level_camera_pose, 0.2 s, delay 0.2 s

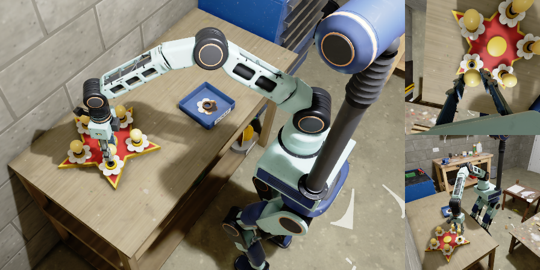R -282 1122 755, -1 100 -1, 10 1 100, 42. Camera 1260, 2 81 59, 100 -3 0
R429780439499600499510501600042

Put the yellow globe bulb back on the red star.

R429782439500600499510501600032
